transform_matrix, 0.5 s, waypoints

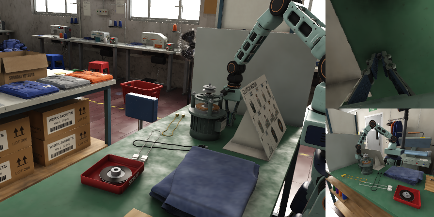R 455 -299 23, 0 0 -100, 100 -1 0, 12. Base. Camera 64 1067 520, 48 -82 -31, -86 -51 5
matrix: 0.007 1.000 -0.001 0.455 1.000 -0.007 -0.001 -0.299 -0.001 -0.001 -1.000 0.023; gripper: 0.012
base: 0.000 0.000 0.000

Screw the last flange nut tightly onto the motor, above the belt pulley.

matrix: 0.007 1.000 0.000 0.460 1.000 -0.007 -0.001 -0.278 -0.001 0.000 -1.000 0.122; gripper: 0.000
